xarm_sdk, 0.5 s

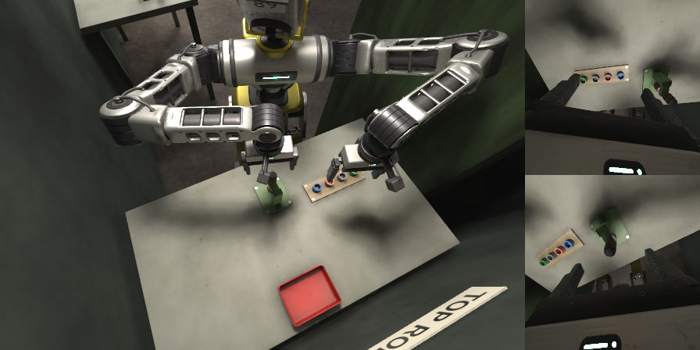R 348 -35 199, -3 6 -100, 1 -100 -6, 110. L 399 175 224, 0 0 -100, 0 -100 0, 110. Base. Camera 645 -80 793, -42 3 -91, 8 100 0
right.set_servo_cartesian([347.9, -35.4, 198.6, -176.8, 2.0, 1.0])
right.set_gripper_position(850)
left.set_servo_cartesian([399.3, 175.2, 224.3, 180.0, 0.0, 0.1])
left.set_gripper_position(850)
base.move(0.0, 0.0, 0.0)

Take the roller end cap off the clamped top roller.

right.set_servo_cartesian([346.7, -25.9, 194.8, -179.7, 0.2, 0.0])
left.set_servo_cartesian([399.3, 175.1, 224.6, 179.9, 0.0, 0.1])
base.move(-0.2, 0.0, 0.0)
